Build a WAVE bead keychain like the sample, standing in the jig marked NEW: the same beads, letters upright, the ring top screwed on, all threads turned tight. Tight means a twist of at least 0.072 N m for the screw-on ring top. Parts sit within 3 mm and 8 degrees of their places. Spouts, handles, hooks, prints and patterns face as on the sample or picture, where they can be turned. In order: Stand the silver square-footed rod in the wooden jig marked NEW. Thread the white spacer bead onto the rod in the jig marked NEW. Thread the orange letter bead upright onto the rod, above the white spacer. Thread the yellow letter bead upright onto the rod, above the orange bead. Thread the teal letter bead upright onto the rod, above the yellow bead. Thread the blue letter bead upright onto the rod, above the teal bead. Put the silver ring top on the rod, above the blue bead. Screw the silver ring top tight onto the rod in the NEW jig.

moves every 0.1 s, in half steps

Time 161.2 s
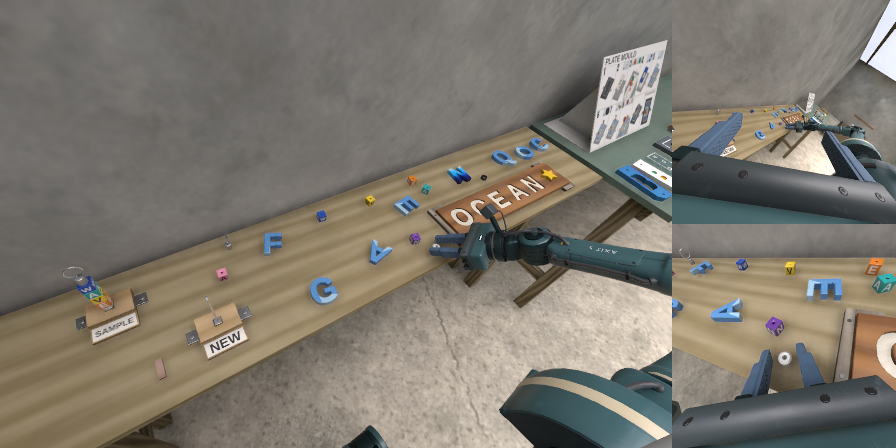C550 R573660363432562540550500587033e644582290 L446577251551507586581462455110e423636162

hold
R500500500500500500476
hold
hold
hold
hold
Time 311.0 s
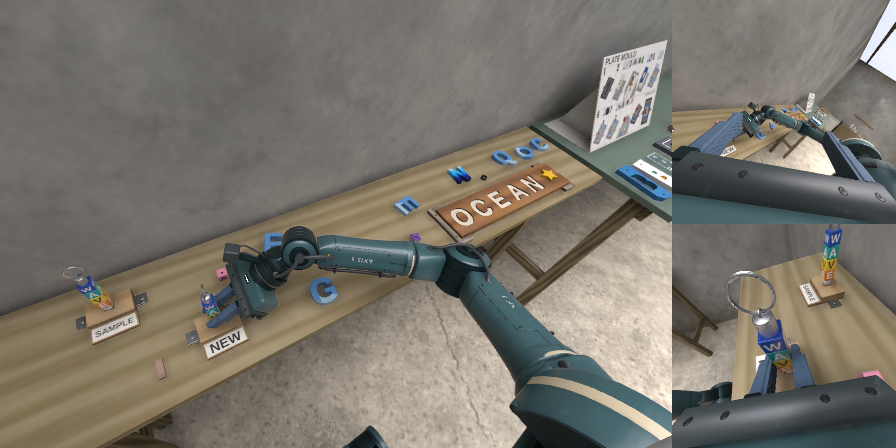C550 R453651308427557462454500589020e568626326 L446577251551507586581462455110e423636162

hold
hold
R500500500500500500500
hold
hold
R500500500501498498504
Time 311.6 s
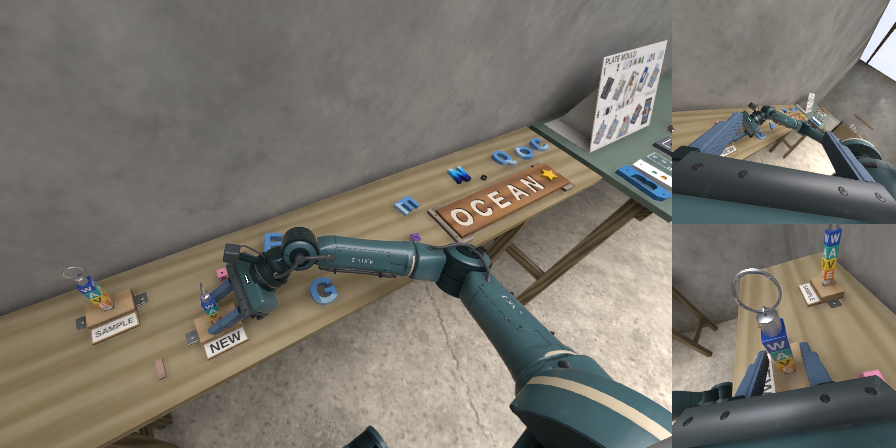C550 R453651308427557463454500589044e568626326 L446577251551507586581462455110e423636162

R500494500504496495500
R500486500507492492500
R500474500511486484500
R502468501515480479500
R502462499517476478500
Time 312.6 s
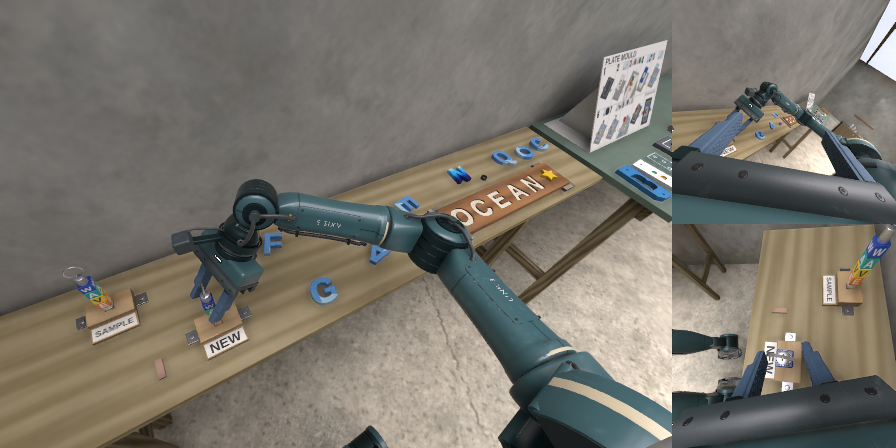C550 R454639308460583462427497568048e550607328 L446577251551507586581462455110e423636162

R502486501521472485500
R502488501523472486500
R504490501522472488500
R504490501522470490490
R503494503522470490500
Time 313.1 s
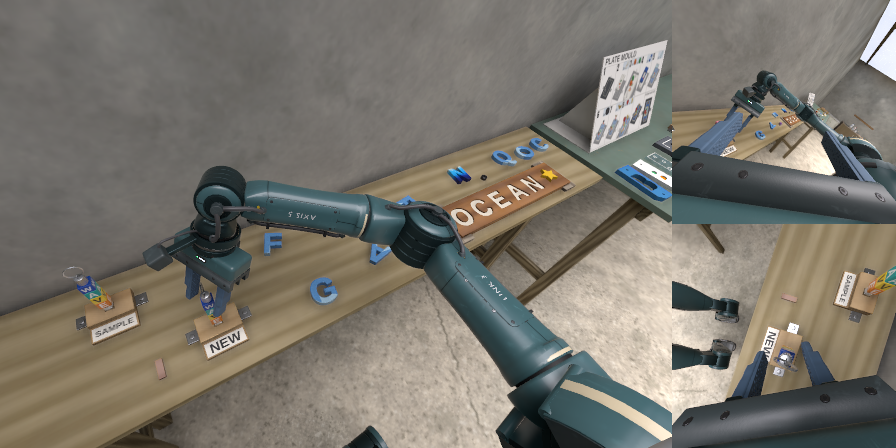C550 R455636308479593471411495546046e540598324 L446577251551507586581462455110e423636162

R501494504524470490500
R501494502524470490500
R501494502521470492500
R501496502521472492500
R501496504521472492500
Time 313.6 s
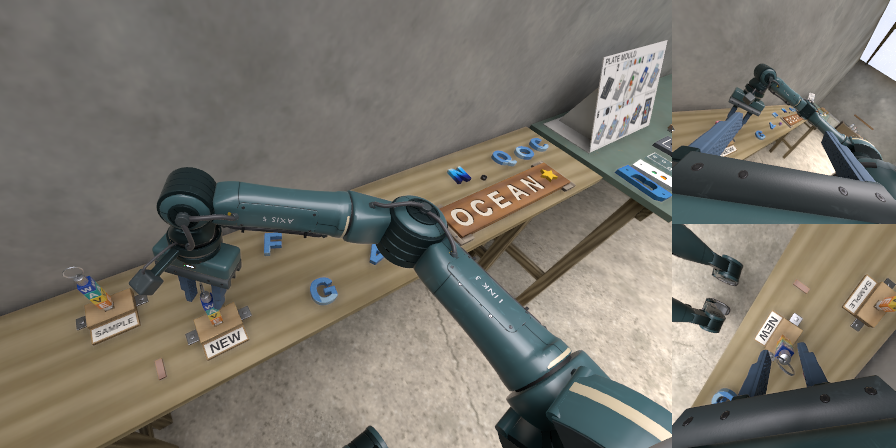C550 R456634309493599487402496520038e534592320 L446577251551507586581462455110e423636162

R501494504521474492500
R501494504517476492500
R501496502512482495500
R500498500507490496500
R500500500
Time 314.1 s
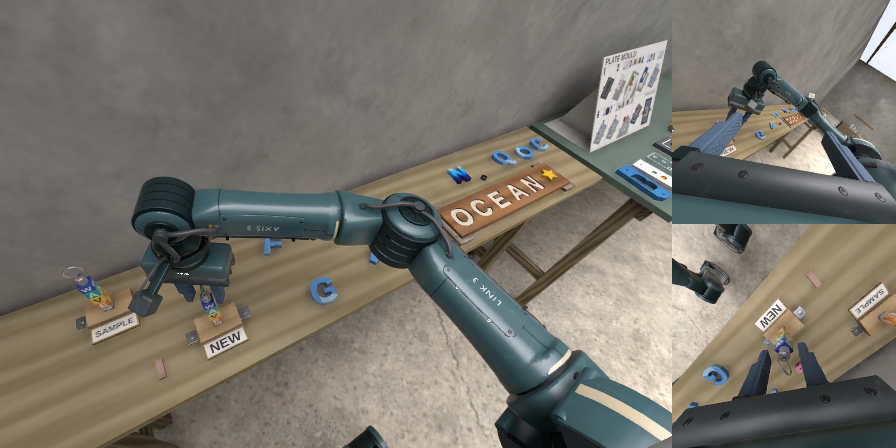C550 R456633310500600499400500501038e530589318 L446577251551507586581462455110e423636162

hold
hold
hold
R500500500500500500462
hold
hold
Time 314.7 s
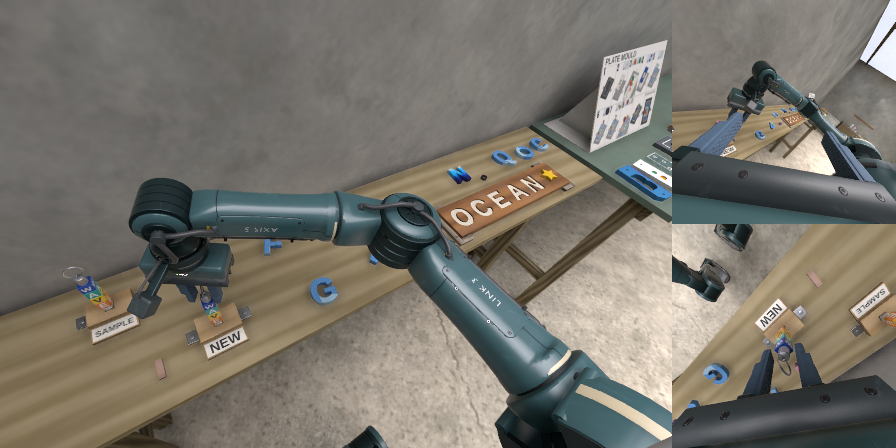C550 R456633310500600500400500501026e530589317 L446577251551507586581462455110e423636162

hold
hold
hold
R500500500500508500500
R500498500500540500500
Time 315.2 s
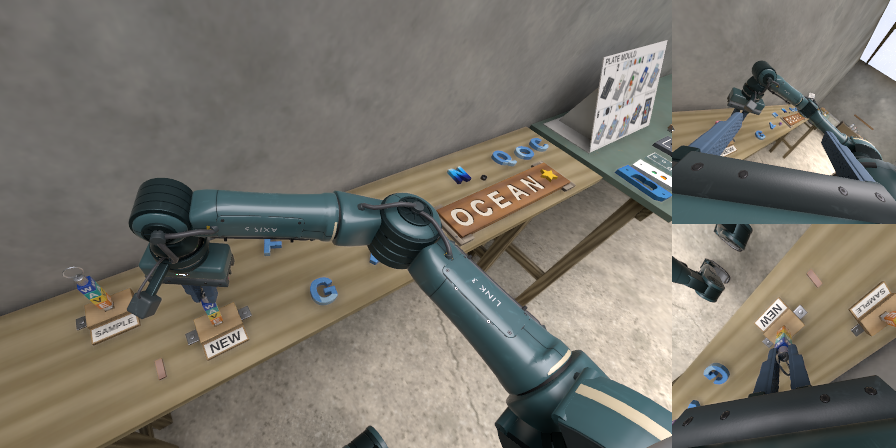C550 R456633310500600500400500501013e530589317 L446577251551507586581462455110e423636162

R500498500499574502500
R500498500499592502500
R500498500500594500500
R500498500500594500500
R500498500500594500500
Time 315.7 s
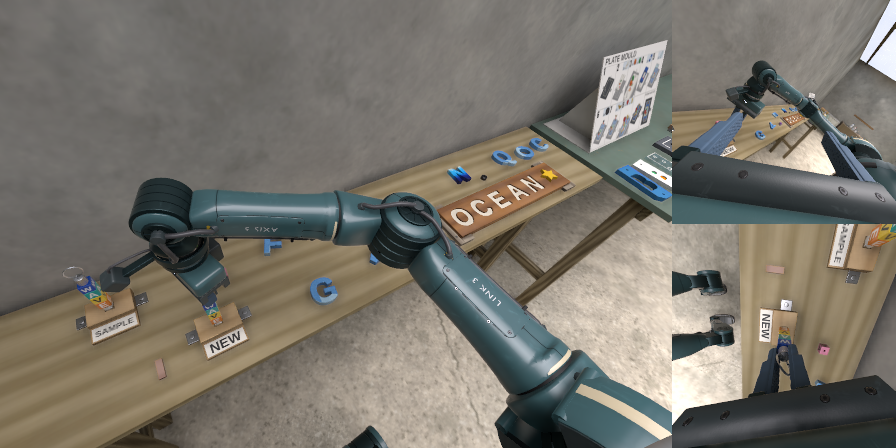C550 R456633310500600500429500570013e530588317 L446577251551507586581462455110e423636162

R500498500499596502500
R500498500499592502500
R500498500500574500500
R500498500500556500500
R500498500500542500500
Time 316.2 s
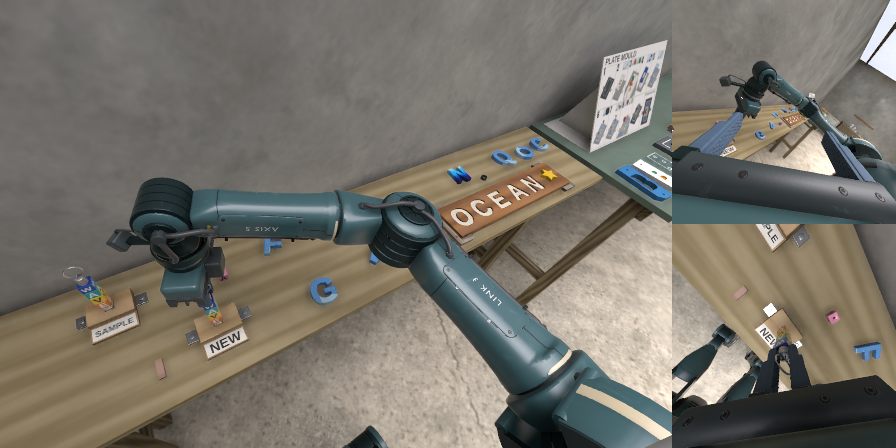C550 R456633310500600500491500600014e530588318 L446577251551507586581462455110e423636162

R499498502500534500500
R499498502502520501500
hold
hold
hold
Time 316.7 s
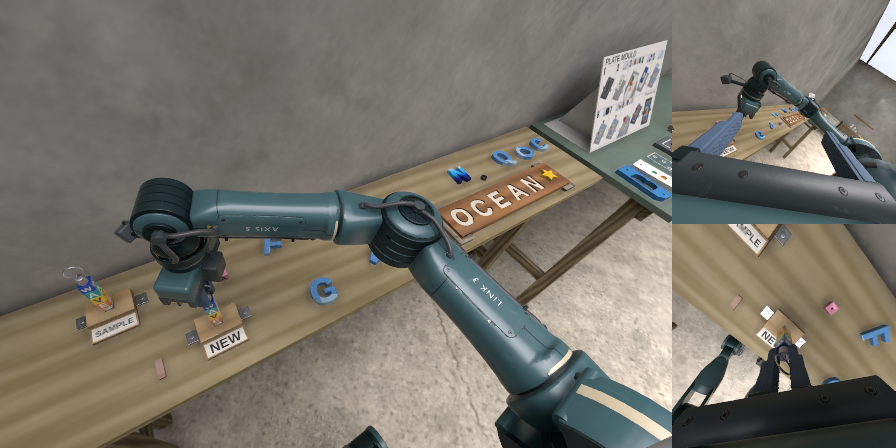C550 R456633310500600500506500600014e530588318 L446577251551507586581462455110e423636162

R499500502500506500500
R499500502500508500526
R500500500502506501500
hold
hold
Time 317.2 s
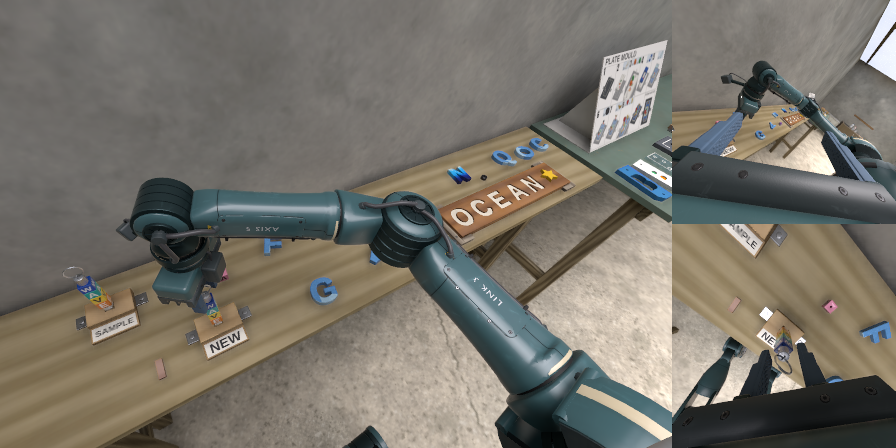C550 R456633310500600500510500600039e530588318 L446577251551507586581462455110e423636162

R500500500
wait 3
R500484500
R500466500
R501444498
R501432496
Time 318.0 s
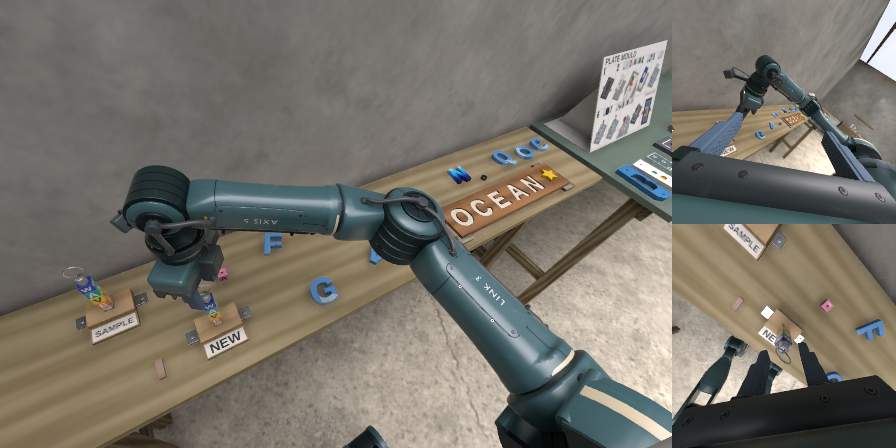C550 R456627310500600500510500600040e530585317 L446577251551507586581462455110e423636162

R500426485504500499500
R501430469508500500500e494442479
R499446441516500501500e491442474
R499462420523502501500e487438465
R500476415525500499500e481444459
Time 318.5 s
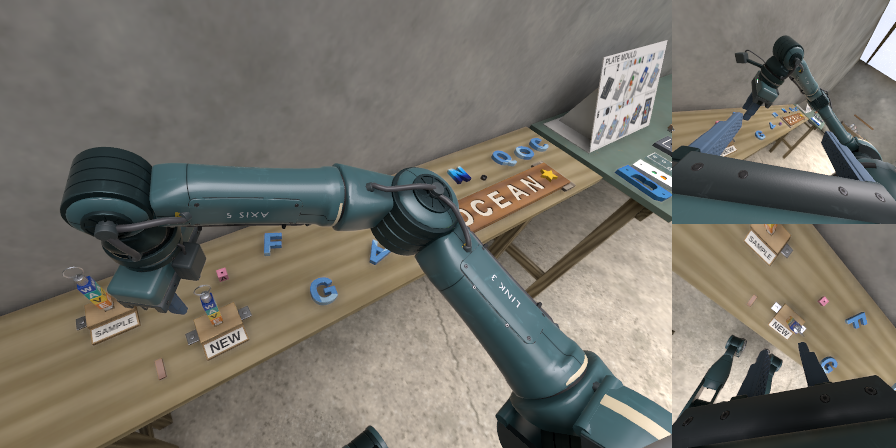C550 R456611299499599511510489599040e528571311 L446577251551507586581462455110e423636162

R501480425523500499500e483450458
R501486448515500500500e486460464
R501492469508500500500e493470475
R500496485
hold
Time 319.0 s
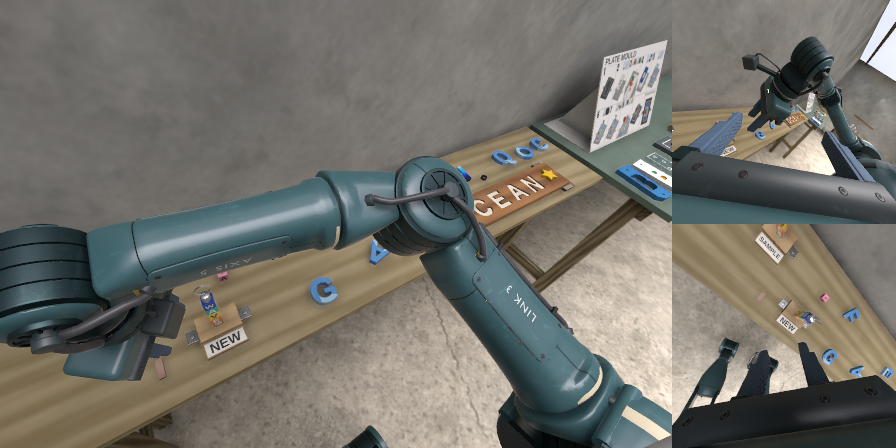C550 R456608287500597524510476597040e525562303 L446577251551507586581462455110e423636162

R500500500500500500500
hold
hold
hold
hold
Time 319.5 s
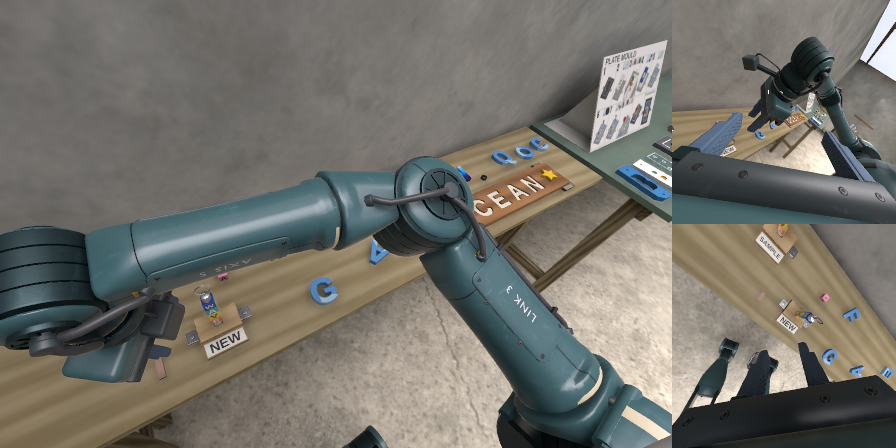C550 R456608287500597524510476597040e525562303 L446577251551507586581462455110e423636162

hold
hold
hold
hold
hold
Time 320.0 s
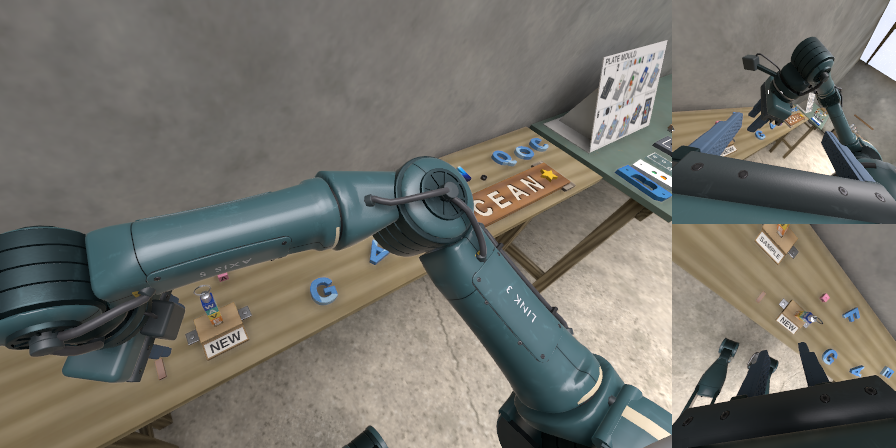C550 R456608287500597524510476597040e525562303 L446577251551507586581462455110e423636162

done
